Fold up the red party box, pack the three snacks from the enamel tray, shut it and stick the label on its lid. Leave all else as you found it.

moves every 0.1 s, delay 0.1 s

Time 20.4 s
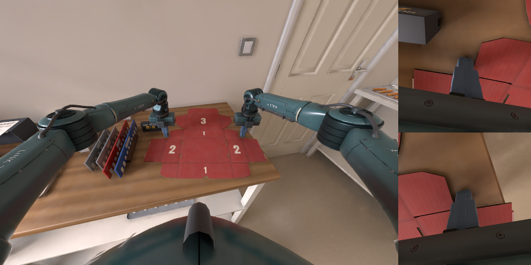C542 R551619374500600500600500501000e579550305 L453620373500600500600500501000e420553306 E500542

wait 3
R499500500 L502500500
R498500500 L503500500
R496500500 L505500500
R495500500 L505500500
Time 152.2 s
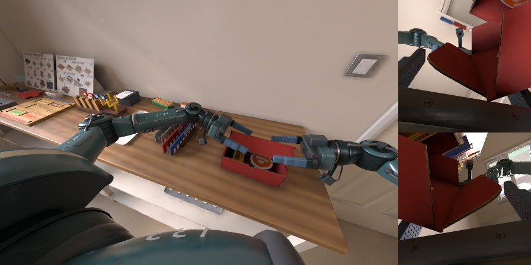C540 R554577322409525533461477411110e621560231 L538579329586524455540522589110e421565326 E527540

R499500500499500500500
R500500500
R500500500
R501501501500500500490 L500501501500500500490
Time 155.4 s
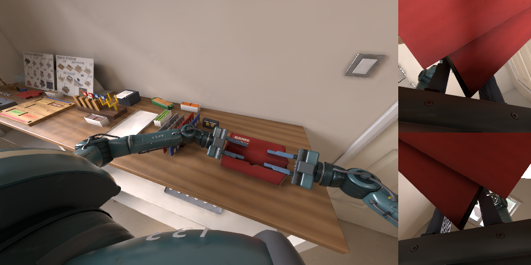C540 R555593324419520555470567432036e618575221 L538595331596520479529433568037e415580317 E527540

hold
hold
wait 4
R499500499496500502506 L499501498496500502509
R499500497491500504513 L498501497492500504516
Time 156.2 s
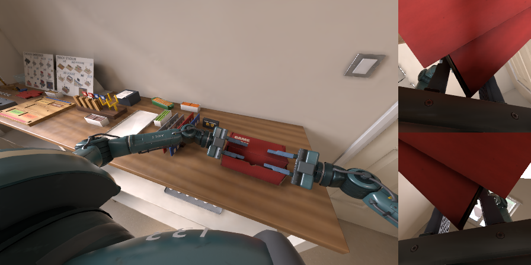C540 R555593324419520555470567432040e618575221 L538595331596520479529433569037e415579317 E527540

R498500496489500505500 L498501496489500505500
R498500496488499505506 L496498496489499506507
R497500495487500505500 L483488494488496514500
R498500495485500505506 L468479496489492523500
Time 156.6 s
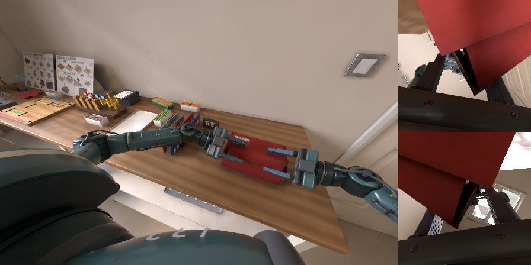C540 R554593322417523551466552422058e619573222 L537594329594525476534448578055e415577318 E527540

R498500495485500505500 L459478510498488528500
R498501496484500505500 L458483526506486529500
R498504496484501505500 L457486535510486528500
R498506496485501504500 L456487536511486527511e488467496
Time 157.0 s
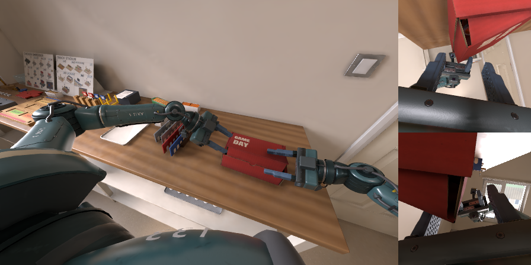C540 R553593321416528546463531413065e620569223 L520586335581559491537462585055e404553320 E527540

R498508496486500503500 L455489533509487523500
R499508496486500503500 L454490531506488518500
R499508498489500503500 L451494529503489512500
R499509499491500502500 L450495527502490508500
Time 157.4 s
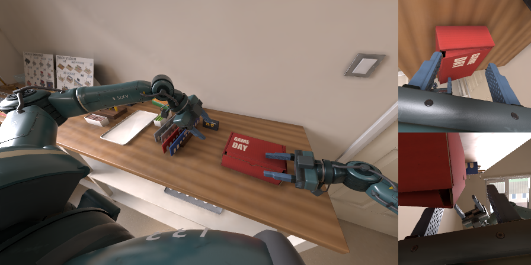C540 R553596319415532541461511409064e620567225 L501581349559580512533463587066e399543317 E527540

R499510499492500502500 L450496525501491506500
R500509499493500501500 L450496524500491505500
R500506499496500501500 L449497524500491504500
R502501502498500499460e501494503 L449497524500491504500
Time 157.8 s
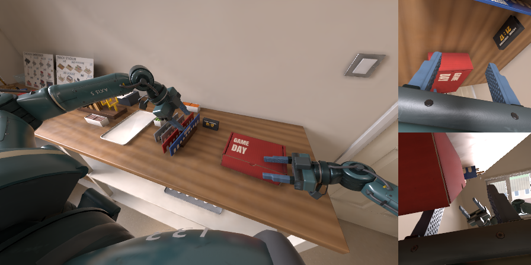C540 R553599319414534537461501408064e620567227 L479579359550584520524464590066e390542309 E527540

R511489513497500495460 L449497524500491504500
R522477524495500490460 L449497525500491504500
R531471528495500487460 L449497525500491504500
R537472525494500486460 L449497524500491504500
